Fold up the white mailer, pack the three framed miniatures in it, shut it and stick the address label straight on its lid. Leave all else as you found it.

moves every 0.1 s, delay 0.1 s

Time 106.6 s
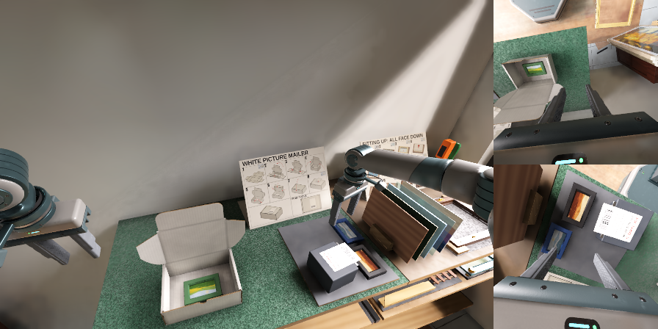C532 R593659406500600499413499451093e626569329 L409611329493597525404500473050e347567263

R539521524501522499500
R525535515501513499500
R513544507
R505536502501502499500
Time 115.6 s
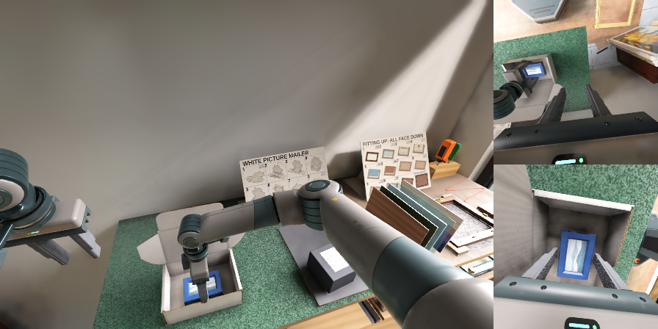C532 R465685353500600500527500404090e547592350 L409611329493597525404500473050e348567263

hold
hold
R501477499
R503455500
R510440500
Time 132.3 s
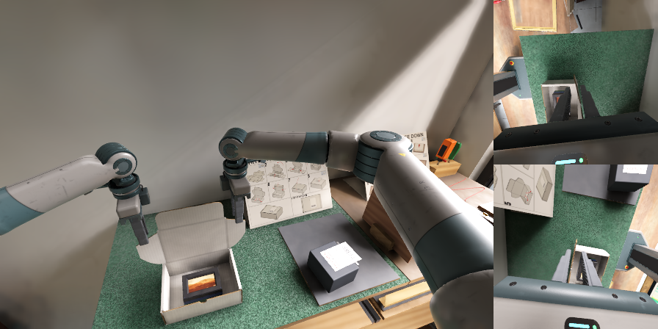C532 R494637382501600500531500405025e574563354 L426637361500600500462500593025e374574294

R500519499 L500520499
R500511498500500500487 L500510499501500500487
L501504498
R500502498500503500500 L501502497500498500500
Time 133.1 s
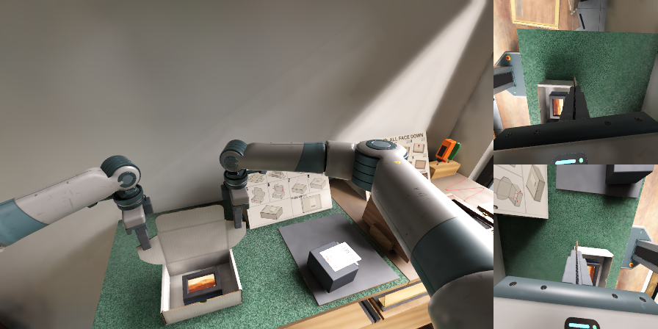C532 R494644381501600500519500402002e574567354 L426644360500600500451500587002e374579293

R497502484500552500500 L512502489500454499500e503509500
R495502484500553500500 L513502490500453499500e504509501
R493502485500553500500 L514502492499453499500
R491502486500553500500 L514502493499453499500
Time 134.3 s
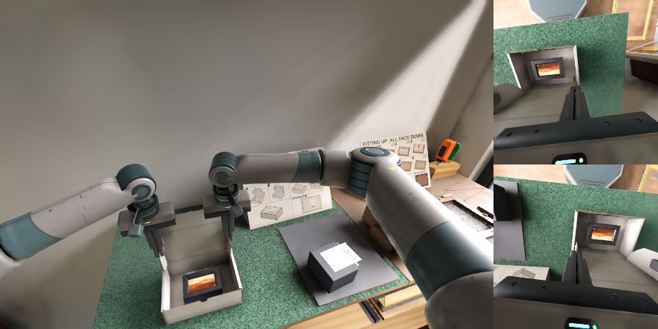C532 R487645368498600508402500478002e573572353 L438645355497600508406500467002e377588293

R508517478525502507500 L505517477525498507500e486520478
R508518479525501507500 L505518478525499507500
R508520481526501507500 L504520480525499507500
R507520481525501507500 L504521480525499507500
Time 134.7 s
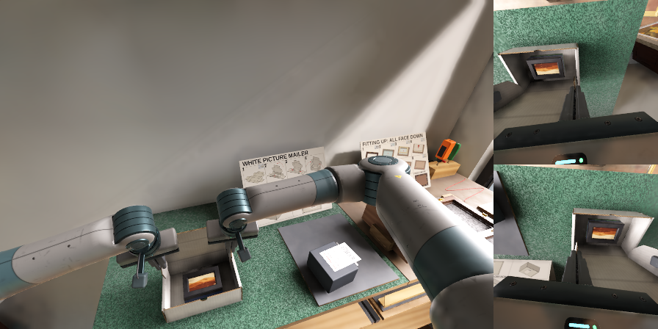C532 R488650362490593536402497480002e578577352 L440650348489593536406503466002e371594286

R507521482525501507500e496538491 L504522480525499507500
R506522483525501507500e494541490 L503523482525499506500
R505523485525501507500e490545487 L503524484525499506500
R505522487524501507500e490545485 L502523486524499506500
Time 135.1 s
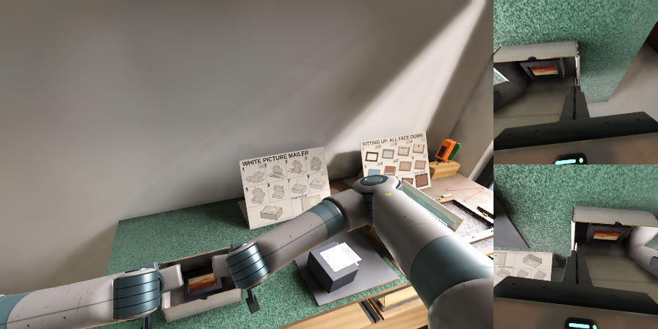C532 R490657357483577561402495478002e578589349 L441657343482577561406505467002e372605280

R503516491518501506500e492534488 L501517489518499505500
R503509494
hold
hold
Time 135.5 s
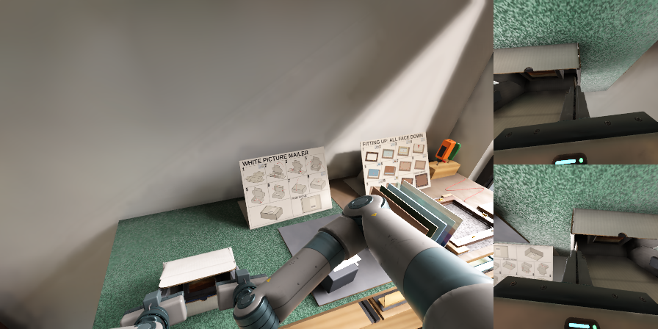C532 R491662354478562576403494477002e575601345 L442662340479562576405506468002e374615274

hold
hold
R500499499500500500500 L500499499500500500500
hold
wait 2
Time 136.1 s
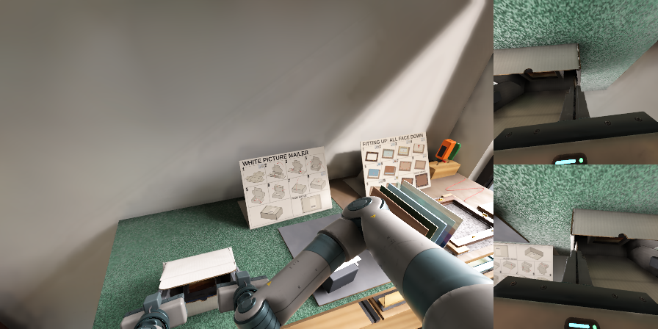C532 R491663353478560577403494477002e575601345 L442663340478560577405506469002e374615274

hold
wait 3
R500500499500500500522 L500500499500500500522
hold
hold
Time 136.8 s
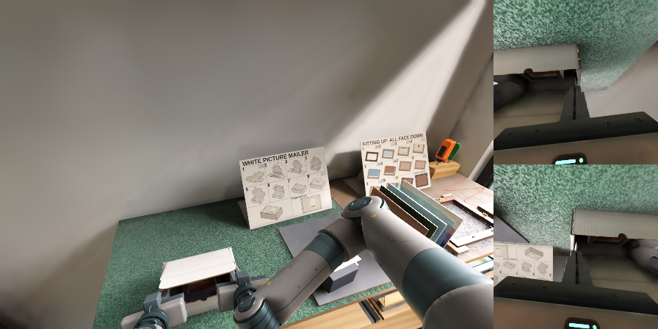C532 R491663353478561576403494477017e575601345 L442662340478560577405506469004e374615274

hold
R502496497499500499500 L501496497499500500500
R505482492494499496500 L502480490492501499500
R507465486488498493500e503467512 L502462483484502498500e493472516
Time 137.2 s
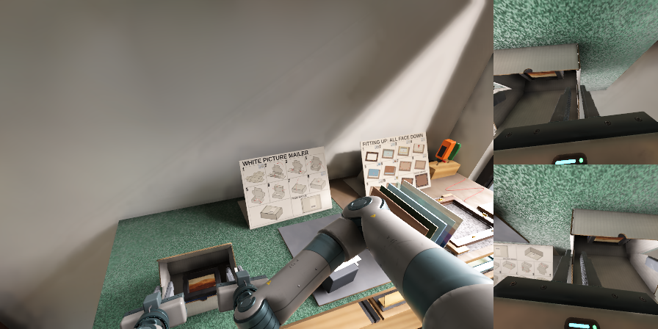C532 R491663353478561576403494477024e575601345 L442662340478561576405506469024e374615274

R507452483483498492500e504455516 L502451480479501495500e490462520
R509449484480498492493e507449515 L501452481478498490504e489462517
R516457489477498492500e521448510 L498464485480493482500
R525466493475498491493 L495478488481488475503
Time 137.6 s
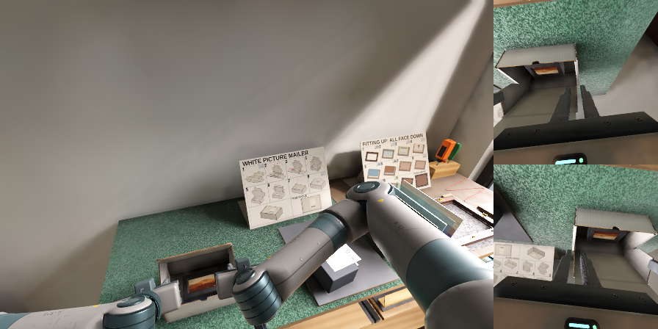C532 R493650349482573566403498476017e576590349 L443650335482575564405505468028e371606279

R531472496473498491500 L493488490483484471500
R533474495473498491491 L493492491483483469503
R531471492472499492500 L492493492484482469500
R527471490474500493500 L492493493484482468503
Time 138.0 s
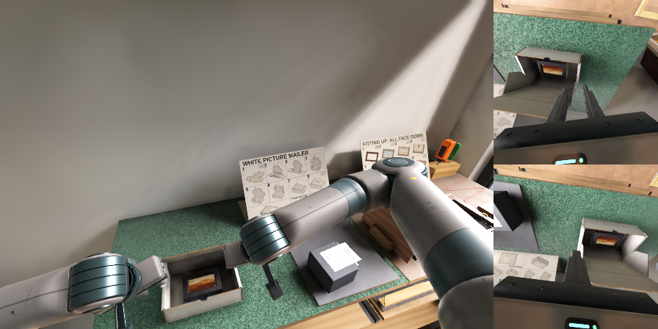C532 R502640348489590543404501474000e588574350 L441644331498589546415523452034e364601273

R518477491481500496500 L491493493484482468500
L491493493484482468503
R503495496496500499500 L491494493484482469500
R501499498 L492494493485482469503
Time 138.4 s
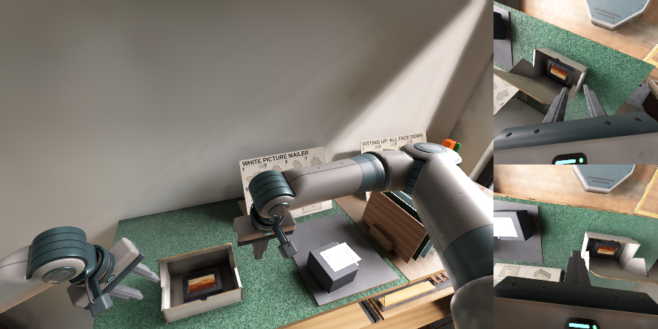C532 R508633345494598521404500473000e596566348 L438642329522592531438538431040e356600261

L492494493485482469500
L492494493484481468503
L491494493484481468500
L491494494484481469503
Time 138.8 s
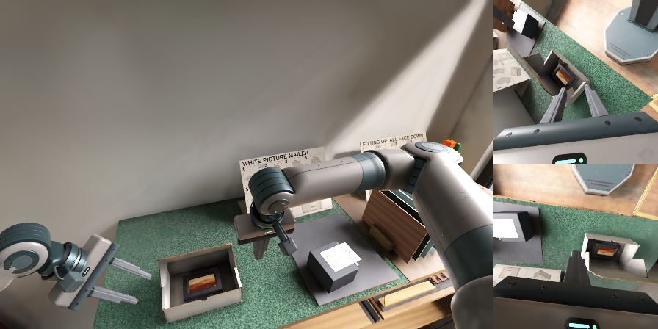C532 R509633345495598520404500473000e596566348 L435641327548585522467541415046e350601248

L492493495485482469500
L494493497486483469503
L496492501492488470500
L497491505500493471503
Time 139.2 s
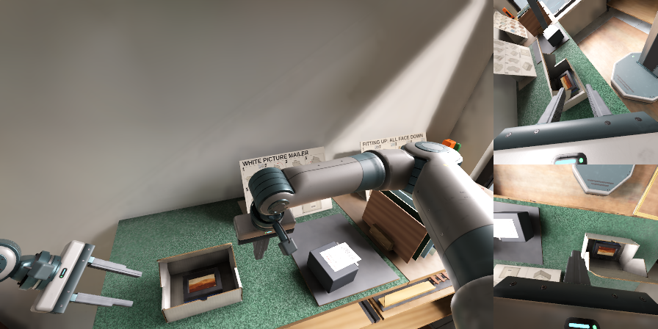C532 R509633345495598520404500473000e596566348 L433639326570568521499530405052e348604236

L499490510509498472500
L500489514516502474500
L502488517521503475500
L503488519523504475505
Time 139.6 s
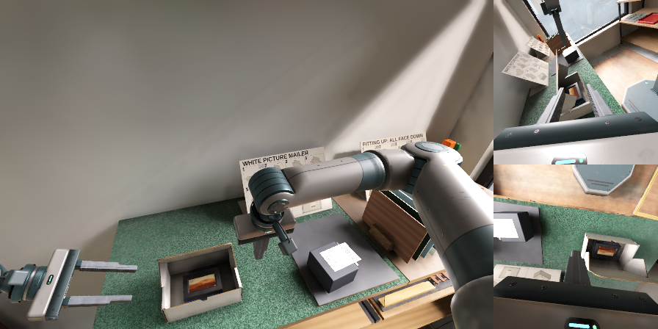C532 R509633345495598520404500473000e596566348 L432636329587542526513532406055e351612229

L504488520523504475500
L503488519522504476500
L503491513516503483500
hold
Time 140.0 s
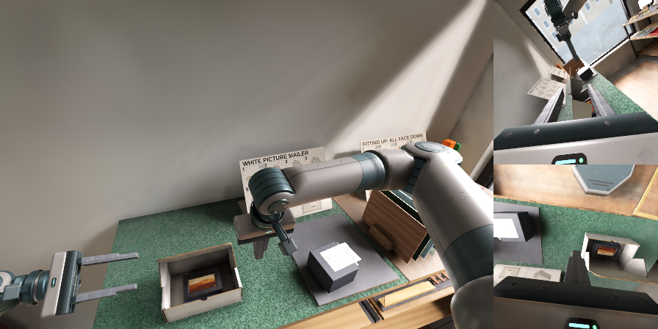C532 R509633345495598520404500473000e596566348 L432632335595510528520550416060e361626231

hold
hold
hold
hold
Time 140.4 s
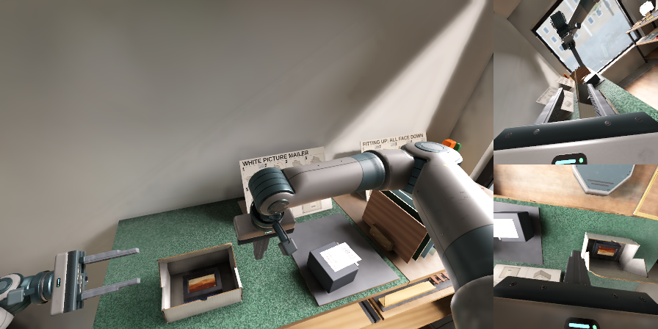C532 R509633345495598520404500473000e595566348 L433631337596500527523555419060e366631233

hold
hold
L502499500
hold
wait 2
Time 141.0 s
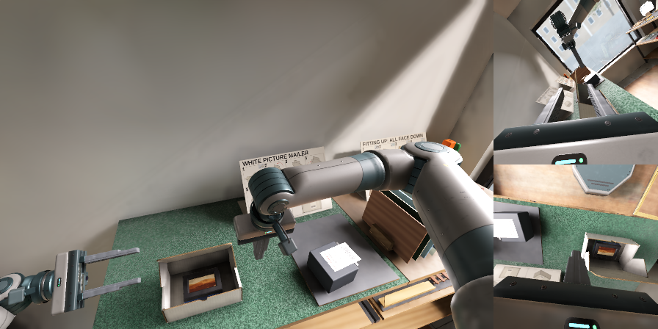C532 R509633345495598520404500473000e595566348 L433631337596500527523554419060e366631233

L502500500500500500489
L511501503500499500500e502501505
L521502506500499500491
L529502508
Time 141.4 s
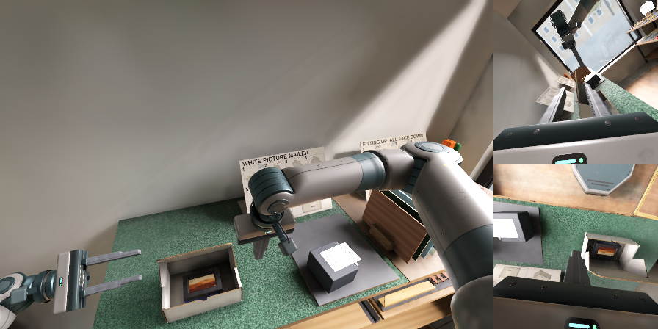C532 R509633345495598520404500473000e596566348 L435631338596500528523554419040e366631234

L533501509500500500490
L534500509
L533500508500500500485
L524500505
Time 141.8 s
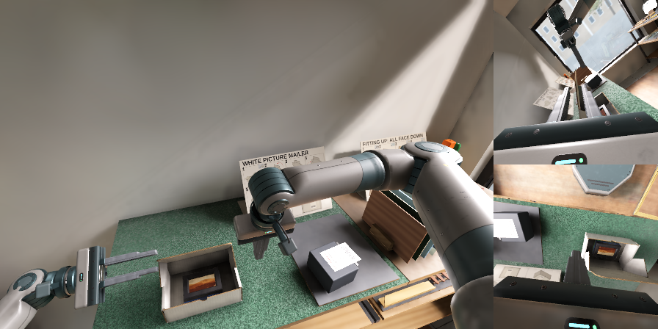C532 R509633345495598520404500473000e595565348 L443631340596500528523554419030e369633237

L513500502500499500485
hold
L502501498503500501500
L503506493514500504500
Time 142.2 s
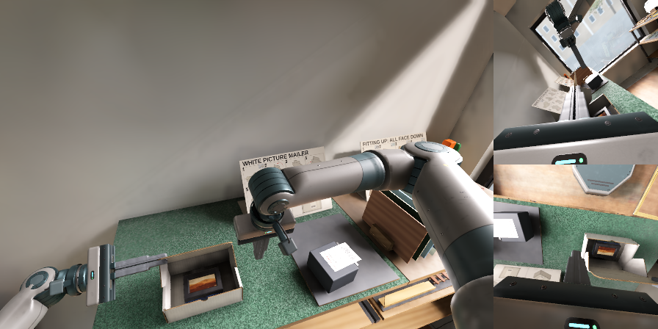C532 R509633345495598520404500473000e595565348 L449631342596500528524555420002e371635239

L505512487528500508500
L506517483539500511500
L506520483544500513500
L505522485546500514500e520520485
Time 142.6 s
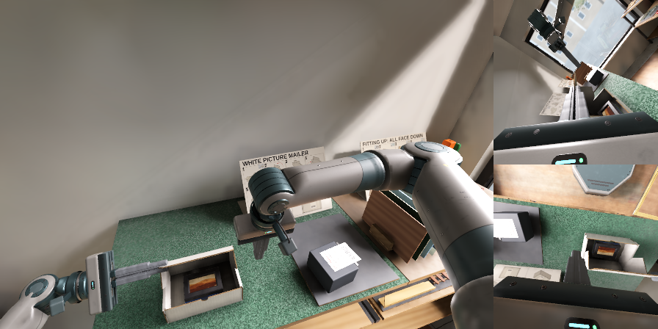C532 R509633345495598520404500473000e595566349 L450634338596500528518577439002e373638236

L504523487547500514500e521519487
L504524488548500514500e522519488
L503525490548500514500e524519491
L503525493548500514500e524518494
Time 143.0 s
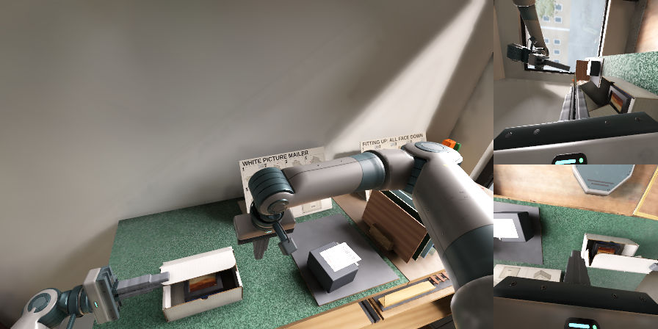C532 R509633345495598520404500473000e595566348 L451642334596500528504599484002e380644231

L502524495547500513500
L501524498547500513500
L501523500547500513500
L500522502547500513500
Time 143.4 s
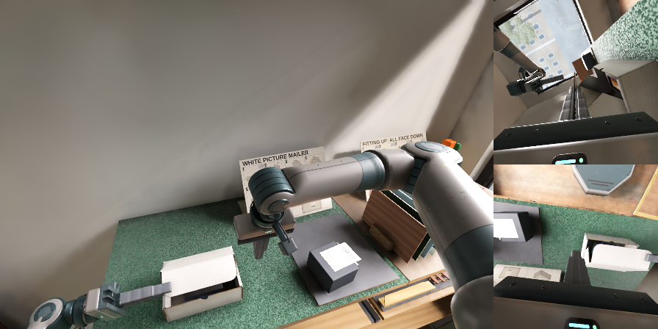C532 R509633345495598520404500473000e595565348 L452650333596500528490593535002e387649229

L499521504545500513500
L500515503533499509500
hold
hold
